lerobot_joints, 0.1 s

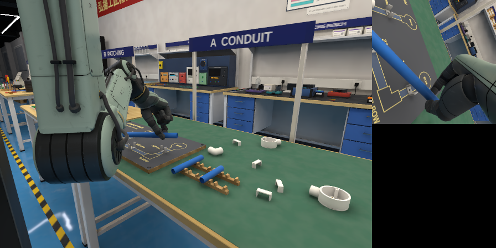R joints -71 -9 121 -32 -80 11, 317 339 101, 31 -22 -92, 65 76 4, 4, tips 19 41 148, 21 73 150, 8 54 76, -14 51 67. Torso joints 717. Camera 90 -350 337, 40 87 -27, 91 -42 -1
{"j1.pos": -71.0, "j2.pos": -9.5, "j3.pos": 121.4, "j4.pos": -31.6, "j5.pos": -80.0, "j6.pos": 11.2, "grip.pos": 3, "thumb_x.pos": 19.5, "thumb_y.pos": 40.6, "thumb_z.pos": 148.1, "index_x.pos": 21.2, "index_y.pos": 73.4, "index_z.pos": 149.6, "middle_x.pos": 8.4, "middle_y.pos": 54.0, "middle_z.pos": 76.1, "ring_x.pos": -13.5, "ring_y.pos": 51.0, "ring_z.pos": 67.4, "t1.pos": 716.5}

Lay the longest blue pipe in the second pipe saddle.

{"j1.pos": -79.4, "j2.pos": -3.8, "j3.pos": 116.0, "j4.pos": -40.1, "j5.pos": -91.5, "j6.pos": 26.4, "grip.pos": 0, "thumb_x.pos": 22.1, "thumb_y.pos": 57.4, "thumb_z.pos": 142.0, "index_x.pos": 23.8, "index_y.pos": 56.8, "index_z.pos": 144.0, "middle_x.pos": 8.4, "middle_y.pos": 54.1, "middle_z.pos": 76.2, "ring_x.pos": -13.5, "ring_y.pos": 51.1, "ring_z.pos": 67.3, "t1.pos": 716.5}
